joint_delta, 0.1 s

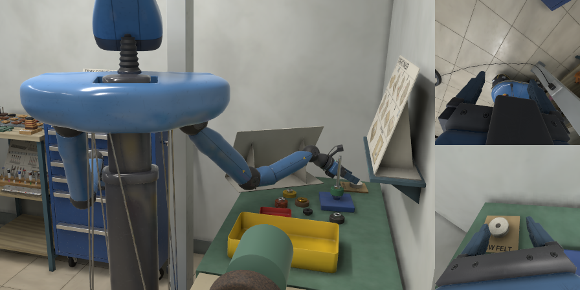R joints 70 37 71 -25 -53 -152, 267 -936 884, -4 -87 -50, -100 5 0, 78. L joints -2 15 93 0 -108 2, 523 199 696, 0 0 -100, 0 -100 0, 94. Torso joints 535. Base. Camera -1531 -89 1568, 95 -13 -28, -13 -99 2

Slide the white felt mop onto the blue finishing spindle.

R490542423490532518500 L500499501500500500500 B500500500
